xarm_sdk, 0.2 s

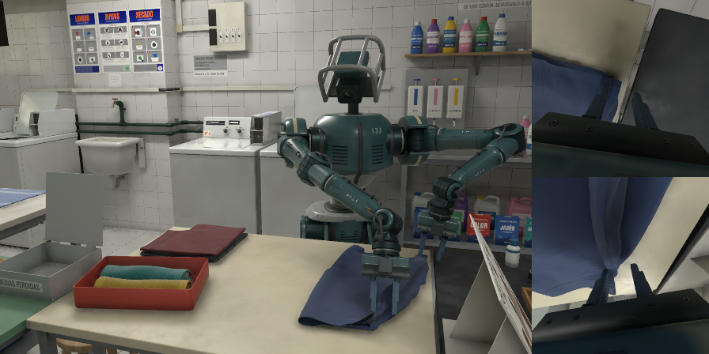R 704 -64 854, 50 -15 -85, 28 96 0, 36. L 389 164 856, -6 -16 -99, 32 93 -17, 42. Base. Camera 1697 -364 1397, -98 3 -22, 3 100 -2
right.set_servo_cartesian([704.1, -64.2, 853.6, -179.8, 31.3, 163.6])
right.set_gripper_position(281)
left.set_servo_cartesian([388.6, 164.2, 856.3, -170.4, -0.2, 161.1])
left.set_gripper_position(327)
base.move(0.0, 0.0, 0.0)

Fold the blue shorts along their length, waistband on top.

right.set_servo_cartesian([706.0, -58.7, 854.4, -179.9, 32.8, 165.1])
right.set_gripper_position(312)
left.set_servo_cartesian([391.3, 172.3, 856.4, -172.9, -0.5, 161.1])
left.set_gripper_position(350)
